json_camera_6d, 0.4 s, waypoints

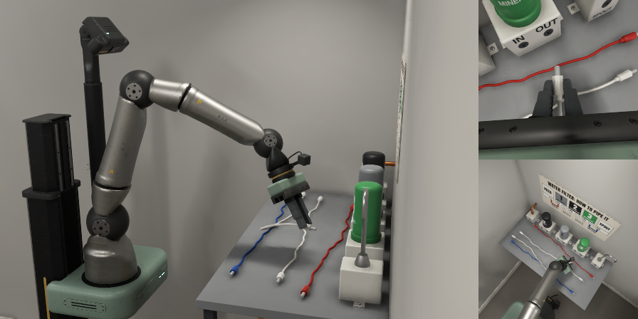R 166 161 1370, 41 91 -11, -62 19 -76, 14. Base. Camera 593, 0 -97 -25
{"arm": {"position": [0.166, 0.161, 1.370], "rotation": [0.671, -0.376, -0.640, -0.620, 0.190, -0.761], "gripper": 0.014}, "base": [0.000, 0.000, 0.000]}

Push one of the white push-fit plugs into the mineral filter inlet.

{"arm": {"position": [0.208, 0.191, 1.389], "rotation": [0.808, -0.444, -0.388, -0.313, 0.234, -0.920], "gripper": 0.000}, "base": [0.000, 0.000, 0.000]}
